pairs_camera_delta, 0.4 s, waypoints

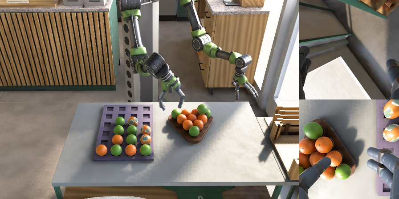R 107 32 1430, 6 91 41, -100 6 2, 61, tips 0 -40 145, 12 39 147, -12 38 147. L 609 -17 1848, 36 92 12, -50 8 86, 126, tips 0 75 145, 12 -74 147, -12 -74 147. Camera 1781, -1 -81 -59

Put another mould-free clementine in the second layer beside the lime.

R: position x=-159 y=+67 z=-35 rotation rx=+7.4 ry=+17.5 rz=+12.3 grip=+1 thumb thumb_x=+0 thumb_y=+0 thumb_z=+0 index index_x=+0 index_y=+1 index_z=+0 middle middle_x=+0 middle_y=+0 middle_z=+0
